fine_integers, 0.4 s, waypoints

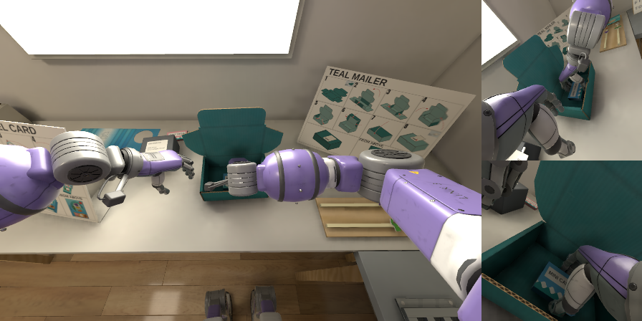R 439 -7 818, 1 0 -100, 100 -1 1, 55, tips 15 11 125, 21 81 125, 4 81 125, -12 81 122. L 386 160 920, 0 0 -100, -64 76 0, 60, tips 15 -9 124, 21 -84 125, 4 -84 125, -12 -85 122. Base. Camera 150 -5 1329, 59 -4 -80, -7 -100 0
43873,-691,81842,22275,22120,90,5537,1526,1058,12451,2113,8068,12499,377,8121,12499,-1216,8118,12171,38576,15971,91994,10760,-29469,26,6014,1477,-887,12406,2139,-8375,12493,352,-8426,12502,-1227,-8463,12186,0,0,0

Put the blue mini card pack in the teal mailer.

43834,-697,81892,22279,22132,66,5700,1528,937,12447,2088,8210,12513,405,8251,12519,-1216,8274,12175,38595,15975,91968,10759,-29465,24,6012,1551,-984,12401,2093,-8445,12489,355,-8443,12504,-1223,-8522,12200,-23,6,0
